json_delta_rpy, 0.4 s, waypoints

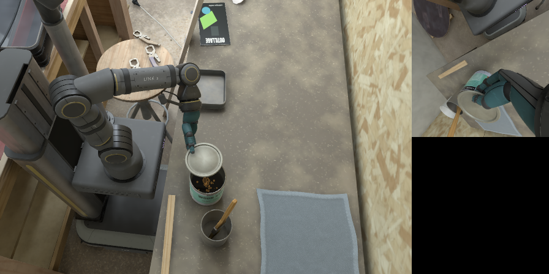R 308 -37 142, 27 -96 -1, 0 1 -100, 0, tips 13 34 104, 18 45 105, 3 45 105. Camera 365 -435 1015, -2 46 -89, 99 11 3

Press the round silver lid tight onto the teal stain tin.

{"arm": {"position": {"x": 7.8, "y": -9.5, "z": -1.1}, "rotation": {"roll": -0.3, "pitch": -0.1, "yaw": -0.7}, "thumb": {"thumb_x": 3.0, "thumb_y": 23.8, "thumb_z": -11.6}, "index": {"index_x": -1.6, "index_y": -16.6, "index_z": -8.2}, "middle": {"middle_x": 0.3, "middle_y": -7.6, "middle_z": -4.4}}}
